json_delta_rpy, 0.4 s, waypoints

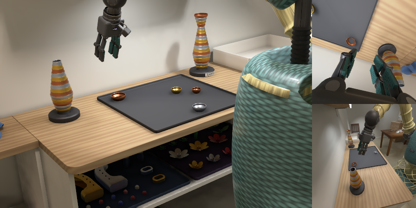R 841 43 236, 37 0 -93, 2 100 1, 48. Camera -550 919 669, 73 -57 -37, -63 -77 -5

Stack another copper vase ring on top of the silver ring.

{"arm": {"position": {"x": -39.4, "y": -133.3, "z": -59.5}, "rotation": {"roll": -0.4, "pitch": -0.6, "yaw": -1.9}}}
